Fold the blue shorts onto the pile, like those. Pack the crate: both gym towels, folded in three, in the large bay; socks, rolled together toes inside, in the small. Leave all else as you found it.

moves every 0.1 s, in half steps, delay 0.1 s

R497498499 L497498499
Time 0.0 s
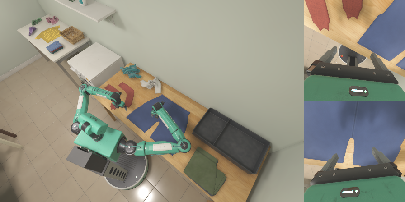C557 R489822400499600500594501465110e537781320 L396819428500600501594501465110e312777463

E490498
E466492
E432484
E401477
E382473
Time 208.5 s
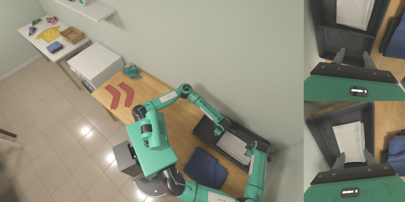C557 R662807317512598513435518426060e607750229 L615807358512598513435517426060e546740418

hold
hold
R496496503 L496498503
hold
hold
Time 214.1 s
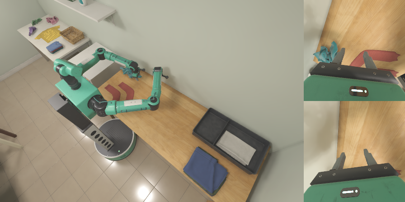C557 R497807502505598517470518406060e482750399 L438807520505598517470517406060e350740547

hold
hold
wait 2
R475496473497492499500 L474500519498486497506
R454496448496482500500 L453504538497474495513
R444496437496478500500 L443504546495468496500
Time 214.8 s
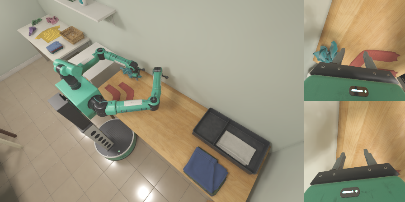C557 R495807499505599516473517405060e482750397 L436807522506599516475517405060e348740549

R445496439493480499500 L444502543495468496506
R448498435493480499500 L445504545495468496500e444502531
R449498437494480501500e500496452 L445506545494470494506
R447498438494478501500e499492457 L445504545497470495500
R445496439494478501500 L445502545497468495507
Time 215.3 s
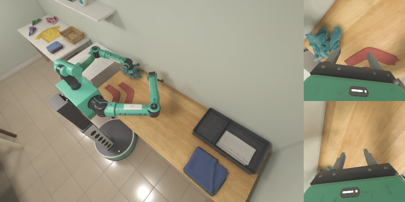C557 R483807484503599512490513401060e483749382 L423809533506599514502514401085e331741558

R444498437492480502500 L445506545495468496500
R447498438494480501500 L447504544494470494506
R447498438494480501500 L446504547497468495500
R447498438493480499500 L445504545497468495506
R447498438493478499500 L447504544495470496500
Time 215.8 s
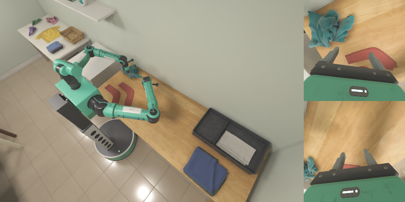C557 R467807465501600507512507401060e482748369 L407810547508599512535509407098e314743564

R447498438494478501500 L445506545495470496506
R448496440494480501500 L445504545497468495500
R452496442494482501500 L450504542497470495500
R468498463496488500500e496492489 L469502527496482497500
hold
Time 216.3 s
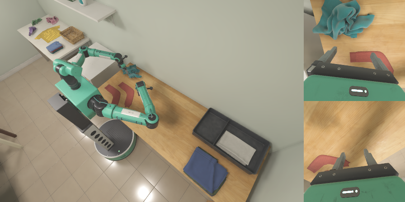C557 R453807448500600501531501405060e479747358 L393812559509599511561503421110e297745567

R500500500498500501500
hold
hold
hold
R498498497 L496498497
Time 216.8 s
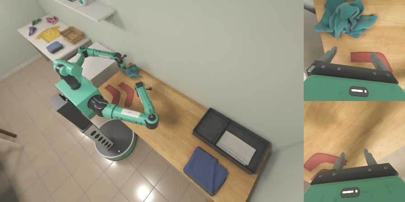C557 R452807447500600500532500405060e479746358 L392812560509599510563503422110e296745567

L498498497
L498498497e504496500
Le504496500
hold
hold
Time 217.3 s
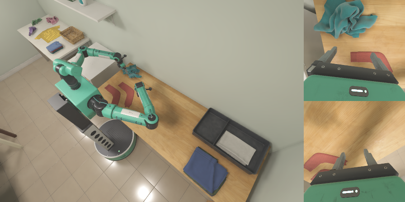C557 R453807447500600500532500405060e479745357 L392812560509599511563503422110e296745567

L506532506499494498484
L516566512497486499467
L520580514495484503500
L520578514495486503482e536538491
L519576513496486500500e534536490
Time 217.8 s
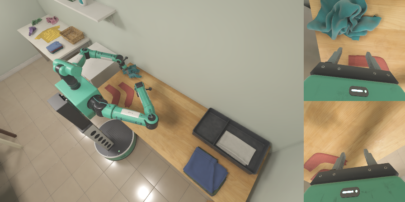C557 R452807447500600500532500405060e479745357 L395824562507599509569502427077e300751566

L517570514497486499500e531534490
L507544508498490501500
L501512502500496500500
hold
hold
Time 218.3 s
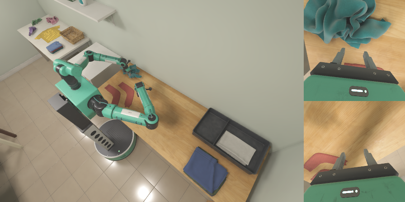C557 R453807447500600500532500405060e479746357 L398838565505600507575500434060e306758564

hold
hold
L498498501
L501498502
L500498500
hold
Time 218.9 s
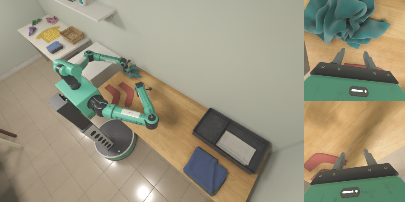C557 R452807447500600500532500405060e479746357 L399838565506600507575500434060e306757564

hold
hold
L503518501498500501491
L510538501497500502482
L513546499497500502500
L512542498
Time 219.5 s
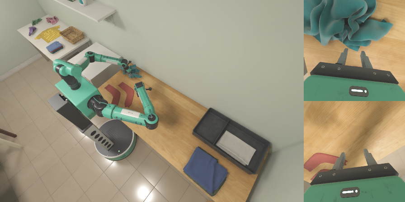C557 R452807447500600500532500405060e479746357 L400844565504600505575500434042e308760563

L506532499498500501500
L499526498
L497522499
L497520499
L498520501
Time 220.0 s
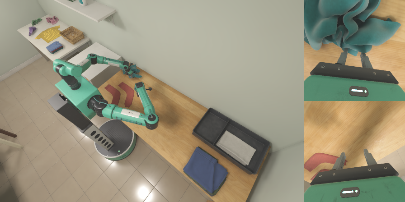C557 R452807447500600500532500405060e479746357 L402852565503600504575500434042e312765561

L498520501502500499493
L497512499
L496506500500500500490
L496506500
L496506500498500501495
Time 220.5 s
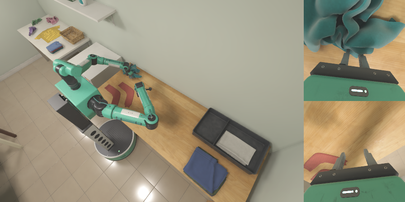C557 R452807447500600500532500405060e479746357 L402855566504600505575500434028e312767560

L494506501
L494506501500500500494
hold
L494506501500500500493
hold
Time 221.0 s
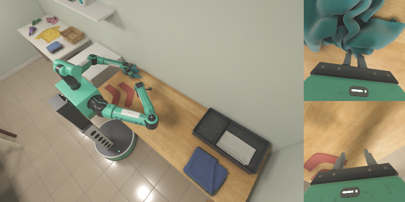C557 R452807447500600500532500405060e479746357 L401855566503600505575501434014e312767560

L494506501498500501494
L492506502
hold
L492510502
Le502498499
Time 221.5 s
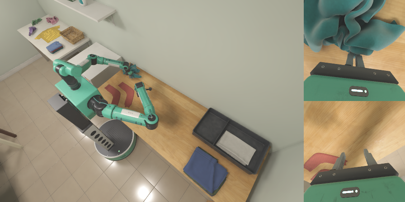C557 R452807447500600500532500405060e479746357 L401855566503600504575500434008e312767561

hold
hold
L495508498
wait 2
L499482487502500499500
L504454475503500496500
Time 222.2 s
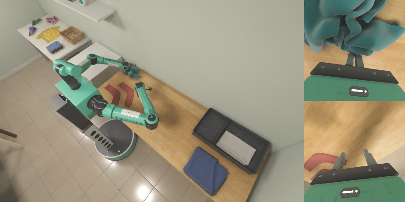C557 R452807447500600500532500405060e479746357 L400854567503600505575501434007e312766561

L508438470503500496500
L509432472503500498500
L514430472503500498500e510466506
L519432473503500496500
L522432474503502496500
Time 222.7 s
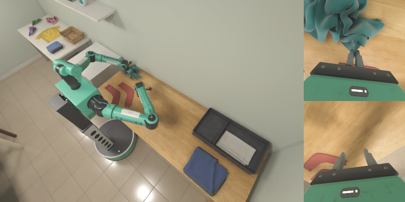C557 R452807447500600500532500405060e479746357 L404838559506599508575501434007e311759563

L522430474504502495500
L520430475
L519428473503500498500e521466500
L519430473505500497500e522464499
L520432475504500495500e520468498
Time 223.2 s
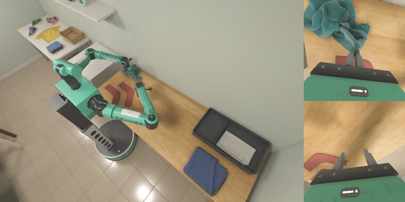C557 R452807447500600500532500405060e479746357 L410819552510599512575501434007e314751564

L522432474503500496500e523468496
L520432475503500496500
L520430475504500495500
L521430472505500497500
L524428473505500497500
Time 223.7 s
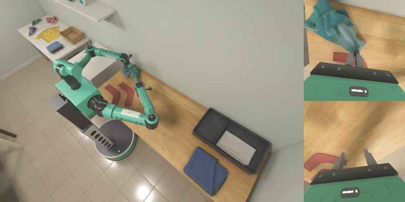C557 R453807447500600500532500405060e479746357 L417800545513598515575500434007e319741563

L525428475506500494500
L526428476506500494500e530462488
L526428474506500494500e529458486
L526426474506500494500
L526426474506500494500
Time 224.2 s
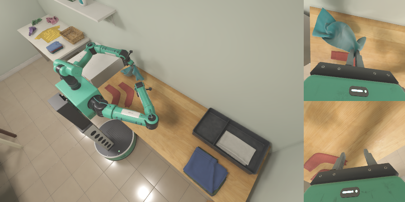C557 R452807447500600500532500405060e479746357 L425781538518596521575501434007e327731560

L525426475506500494500
L525428475508500493500
L525428475508500493500
L526426474506500494500e530456476
L526426474506500494500
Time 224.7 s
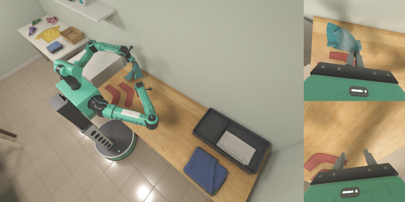C557 R453807447500600500532500405060e479746357 L433761531523594527575501434007e335721555

L526428474508500493500
L526428474507500492500
L525426475505500493500
L519424476508500493500
L513422474509500492500e517454470
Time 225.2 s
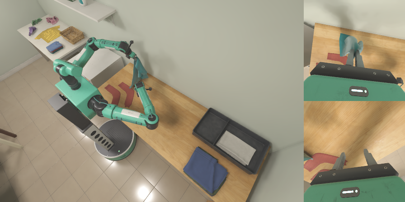C557 R453807447500600500532500405060e479746357 L441741524528590532575500434007e343710548

L510422474509500492500e513452470
L509422475509500492500e513456470
L511422475508500491500e515460469
L512420477508500491500e514462467
L511420475511500491500e513460463
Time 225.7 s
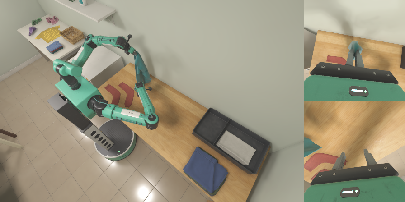C557 R453807447500600500532500405060e479746357 L445720517534585540575500434007e346697539

L509422475511500491500e512460461
L510422474508502491500e512462461
L511424478507500492500
L504452486506500494500
hold
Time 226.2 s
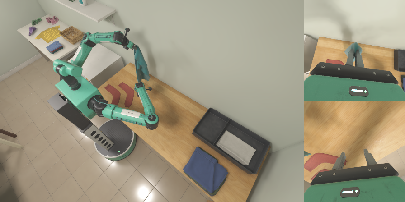C557 R453807447500600500532500405060e479746357 L448700510540579546575500434006e349686529

hold
hold
hold
hold
hold
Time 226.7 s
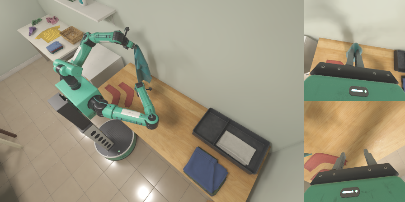C557 R453807447500600500532500405060e479746358 L448700511541579547575500434006e349685528

L494498497
hold
hold
hold
hold
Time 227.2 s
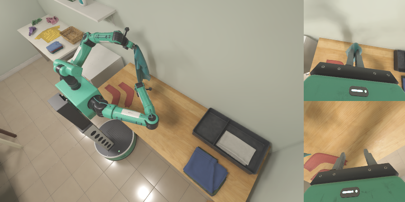C557 R453807447500600500532500405060e479746358 L448700510541578547575500434006e349685528

hold
hold
L496498500500500500500
E489488
E467465
